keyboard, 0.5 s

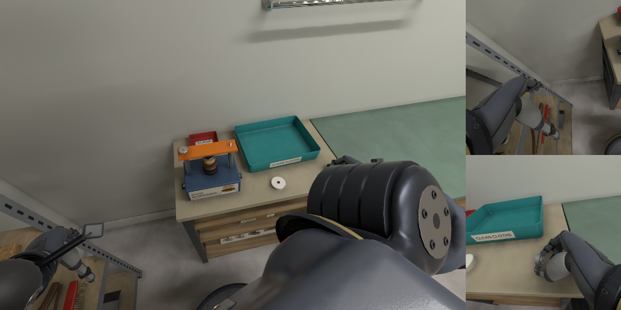R 394 668 466, -70 71 3, 4 0 100, 13, tips 15 26 125, 15 66 126, 6 44 66, -10 42 59, -21 41 53. L -340 484 112, 0 100 0, 68 0 -73, 96, tips 15 12 123, 21 -106 124, 4 -106 125, -13 -107 122, -28 -104 102. Base. Head -43 50. Camera 685, 0 77 64, 100 0 0

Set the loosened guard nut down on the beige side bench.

R> z14 thumb 0 -8 0 index 0 10 0 middle 0 0 5 ring 0 -2 4 little 0 0 3
